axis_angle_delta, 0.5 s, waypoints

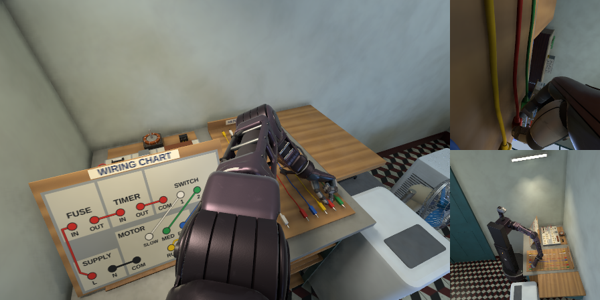R -208 -533 21, -40 71 -57, -87 -49 0, 1, tips 12 28 104, 15 47 105, 6 37 57, -9 34 51, -18 33 46. Base. Head -80 42. Camera 63 -86 602, 13 -73 -67, -98 -17 0

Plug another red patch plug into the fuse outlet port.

position: 0.9 -1.5 3.9; rotation: -0.87 -0.45 0.20 3.7; gripper: 0.0; thumb: 0.3 1.4 -0.5; index: 0.2 -1.4 -0.6; middle: 0.0 0.1 -0.4; ring: 0.0 0.1 -0.3; little: 0.0 0.1 -0.3
base: 0.0 0.0 0.0
